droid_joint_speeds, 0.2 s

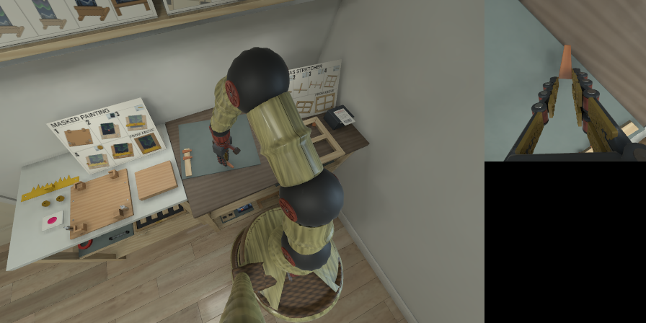R joints -19 22 27 105 2 26 -29, 507 166 64, 0 1 -100, -72 69 1, 22. Torso joints 259. Base. Camera 40 180 911, 46 -11 -88, -22 -98 0

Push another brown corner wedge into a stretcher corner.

[0.48, -0.20, 0.10, 0.25, 0.01, -0.16, 0.48, 0.84, 0.000, 0.000, 0.000, 0.00]
